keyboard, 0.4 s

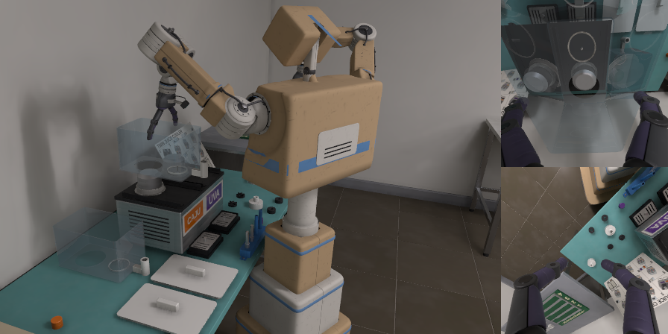R 221 393 1716, -4 100 8, -92 -1 -39, 52, tips 0 -35 146, 0 34 146. L -303 425 1392, -17 98 6, -34 0 -94, 126, tips 0 82 140, 0 -90 135. Base. Camera 868, 1 37 93, 100 -3 0

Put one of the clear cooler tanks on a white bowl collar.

L> a1 s1
